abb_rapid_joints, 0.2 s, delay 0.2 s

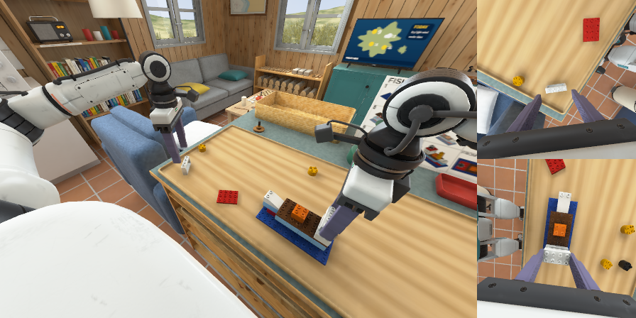R joints 112 15 -99 99 -69 84 -7, 399 -11 106, 0 1 -100, 100 -4 0, 63. L joints 107 87 -95 106 95 -102 -33, 367 471 92, -1 0 -100, -80 -60 1, 77. Torso joints 275. Base. Camera 138 50 433, 61 45 -65, 59 -80 0
T_ROB_R: MoveAbsJ [111.8,15.4,-99.3,99.0,-69.4,83.5,-7.0], vmax, fine, tool0;
T_ROB_R: g_MoveTo 62.7;
T_ROB_L: MoveAbsJ [107.4,87.0,-95.1,106.0,94.5,-101.8,-33.4], vmax, fine, tool0;
T_ROB_L: g_MoveTo 77.4;
Set_torso [275.1];
Set_base [0.0,0.0,0.0];

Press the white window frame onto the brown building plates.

T_ROB_R: MoveAbsJ [111.4,15.3,-99.7,99.4,-70.0,83.1,-6.6], vmax, fine, tool0;
T_ROB_R: g_MoveTo 47.4;
T_ROB_L: MoveAbsJ [106.3,87.3,-95.6,106.5,93.8,-100.3,-33.3], vmax, fine, tool0;
